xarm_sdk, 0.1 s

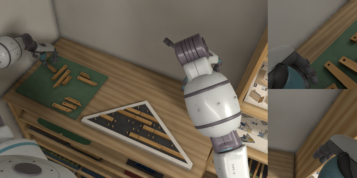R 716 60 568, 0 0 -100, 100 0 0, 119, tips 21 -14 152, 30 130 154, 6 130 155. L 487 950 60, -1 0 -100, -99 -14 1, 26, tips 22 -35 154, 33 -81 154, 9 -81 155. Base. Camera 54 -342 1391, 41 48 -78, 78 -62 3
right.set_servo_cartesian([715.9, 59.8, 568.4, -180.0, -0.2, 90.0])
right.set_gripper_position(850)
right.move_thumb(21.3, -13.6, 151.9)
right.move_index(29.9, 129.6, 153.6)
right.move_middle(5.7, 130.3, 154.5)
left.set_servo_cartesian([486.6, 949.5, 59.6, 179.3, 0.1, -82.1])
left.set_gripper_position(183)
left.move_thumb(21.6, -34.9, 153.6)
left.move_index(33.5, -80.5, 154.3)
left.move_middle(9.0, -81.2, 154.9)
base.move(0.0, 0.0, 0.0)

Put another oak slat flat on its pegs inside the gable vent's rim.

right.set_servo_cartesian([716.2, 60.2, 568.3, -180.0, -0.2, 90.0])
left.set_servo_cartesian([483.4, 949.8, 45.6, 179.1, -0.1, -81.3])
left.set_gripper_position(185)
left.move_thumb(21.8, -35.0, 153.7)
left.move_index(33.4, -80.8, 154.4)
base.move(-0.1, 0.0, 0.0)
